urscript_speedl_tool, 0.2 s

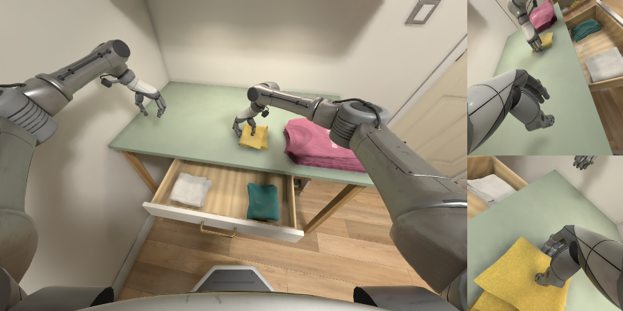R 61 546 618, 16 99 -3, -97 16 19, 46, tips 13 19 134, 25 82 136, 6 82 136, -11 82 131. L -361 426 616, -17 99 -4, -96 -17 -20, 36, tips 14 -25 134, 24 -77 135, 6 -76 135, -12 -77 131. Base. Head 0 49. Camera 1329, 0 76 65, 100 0 0

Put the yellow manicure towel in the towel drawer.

speedl(in_tool([-0.001, -0.012, 0.003, 0.00, 0.00, 0.00]), a=5) # right
rq_move(164) # right
set_thumb([0.001, 0.008, 0.000]) # right
set_index([0.000, -0.019, 0.000]) # right
set_middle([0.000, -0.017, 0.000]) # right
set_ring([0.000, -0.014, 0.000]) # right
speedl(in_tool([0.000, 0.000, 0.000, 0.00, 0.00, 0.00]), a=5) # left
rq_move(167) # left
set_thumb([0.000, 0.000, 0.000]) # left
set_index([0.000, 0.000, 0.000]) # left
set_middle([0.000, 0.000, 0.000]) # left
set_ring([0.000, 0.000, 0.000]) # left
set_base([0.000, 0.000, 0.00])
set_head([0.00, 0.00])
